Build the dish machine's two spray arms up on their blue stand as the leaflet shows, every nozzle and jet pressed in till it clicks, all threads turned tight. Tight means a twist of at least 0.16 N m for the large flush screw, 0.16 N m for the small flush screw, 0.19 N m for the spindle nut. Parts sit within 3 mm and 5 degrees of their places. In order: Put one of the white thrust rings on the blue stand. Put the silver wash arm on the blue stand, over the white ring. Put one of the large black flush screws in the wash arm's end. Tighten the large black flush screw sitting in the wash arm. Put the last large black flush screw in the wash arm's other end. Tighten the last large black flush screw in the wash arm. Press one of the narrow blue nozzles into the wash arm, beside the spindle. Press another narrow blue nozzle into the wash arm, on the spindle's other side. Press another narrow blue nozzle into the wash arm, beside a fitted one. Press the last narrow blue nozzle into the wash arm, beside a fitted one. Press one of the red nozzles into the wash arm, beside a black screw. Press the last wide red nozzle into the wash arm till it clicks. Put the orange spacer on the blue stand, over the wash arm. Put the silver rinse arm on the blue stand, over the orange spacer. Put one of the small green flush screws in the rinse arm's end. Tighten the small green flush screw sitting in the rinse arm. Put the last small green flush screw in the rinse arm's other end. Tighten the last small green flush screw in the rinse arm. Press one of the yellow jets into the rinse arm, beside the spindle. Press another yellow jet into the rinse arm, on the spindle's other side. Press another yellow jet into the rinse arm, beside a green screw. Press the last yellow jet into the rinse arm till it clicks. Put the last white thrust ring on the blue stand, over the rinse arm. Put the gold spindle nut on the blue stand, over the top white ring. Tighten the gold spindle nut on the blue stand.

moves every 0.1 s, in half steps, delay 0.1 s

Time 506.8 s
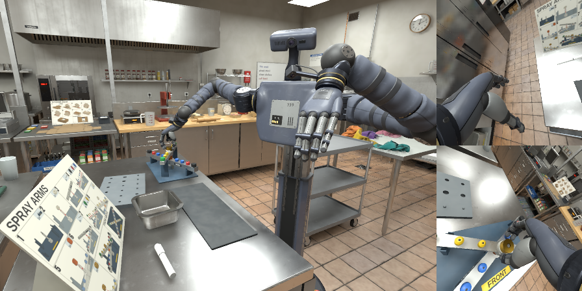C515 R433590570502600501402502519040t515519625i524574625m506574625r490542564l479538558e502504621 L552537379500600500560500580096t515512623i521394624m504394625r487393622l472396602e638528398

R501498502496414501500r500499501l500501501
R501498502497422502500
R498498501498442501500r500499501e482438471
R497498500498466501500r500499501
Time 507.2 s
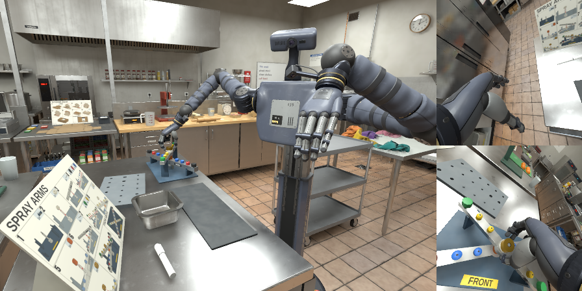C515 R433590570502600500407502464040t515519625i524574625m506574625r490541565l478539559e504490617 L552537379500600500560500580096t515512623i521394624m504394625r487393622l472396602e638528398

R497500500498478501500
R498498501498480501500
R500498503498480501500
R498500501498480501500
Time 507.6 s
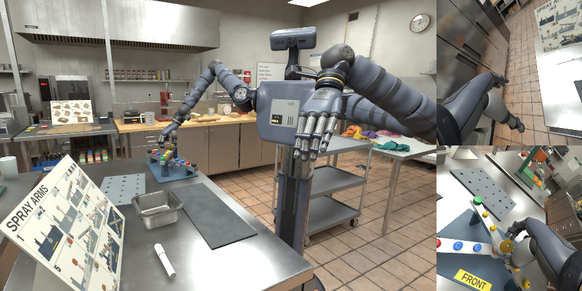C515 R433590571501600500414501449040t515519625i524574625m506574625r490540566l478539559e495478605 L552537379500600500560500580096t515512623i521394624m504394625r487393622l472396602e638528398

R499500498500482500500
R500500497500482500500
R503500500500480500500
R502500503500480500500
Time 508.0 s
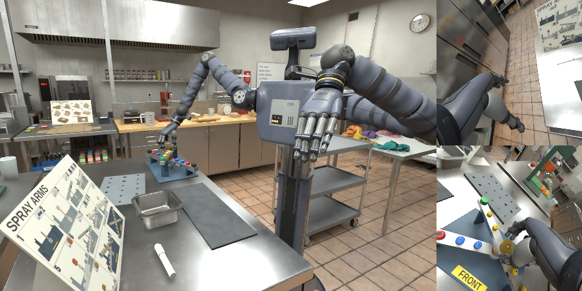C515 R433590570501600500424501435040t515519625i524574625m506574625r490540566l478539559e488473595 L552537379500600500560500580096t515512623i521394624m504394625r487393622l472396602e638528398

R498500501498468501500
R499500498498434501500
R502500499499408498500
R503502500499398498500
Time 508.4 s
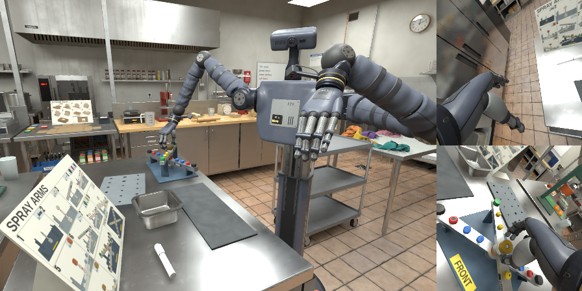C515 R433589570500600500459500409040t515519625i524574625m506574625r490540566l478539559e479475587 L552537379500600500560500580096t515512623i521394624m504394625r487393622l472396602e638528398

R501502502499396498500
R504502502500396500500
R503500500498398501500
R501498502497398500500
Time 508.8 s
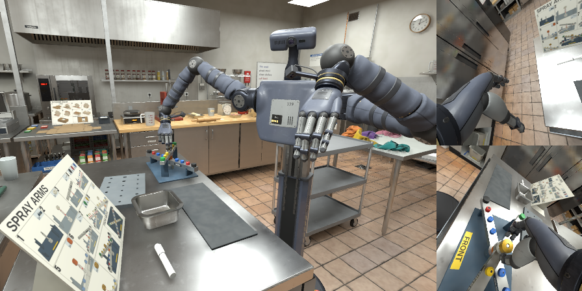C515 R433590570500600500536499407040t515519625i524574625m506574625r490540566l478539559e471483584 L552537379500600500560500580096t515512623i521394624m504394625r487393622l472396602e638528398

R501500502499396498500e468536479
R500500500500396500500
R500500500500414500500
R500500500500454500500
